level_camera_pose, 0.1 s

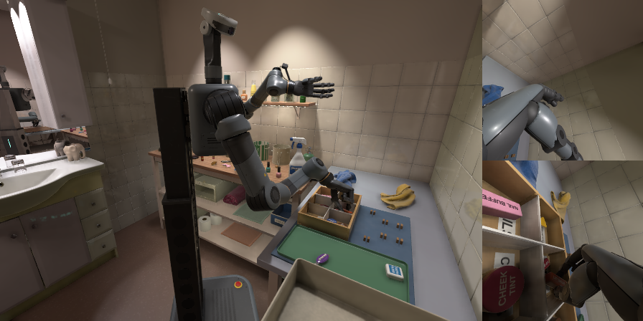R 438 490 807, 13 86 -49, 99 -8 12, 5, tips 16 31 123, 25 60 125, 6 45 63, -14 43 56. L 366 -16 1002, 70 -14 -70, -71 -30 -64, 96, tips 17 13 122, 29 -106 123, 6 -107 125, -18 -107 121. Base. Camera 552, 0 32 95, 100 1 0
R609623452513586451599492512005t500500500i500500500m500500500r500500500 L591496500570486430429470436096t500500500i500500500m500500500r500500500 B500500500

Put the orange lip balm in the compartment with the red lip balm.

R610627451513586452599492512000t503515496i499485494r500499500 L592496500
